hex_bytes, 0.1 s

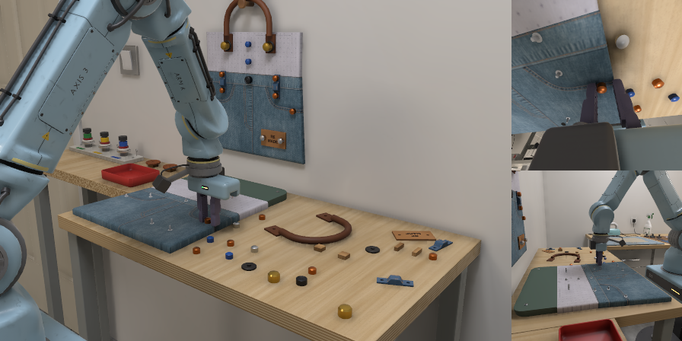R -102 365 966, 0 100 0, 76 0 -65, 22. Camera 393, 0 27 96, 100 1 0

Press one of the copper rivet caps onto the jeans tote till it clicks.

8008008008008008009E1
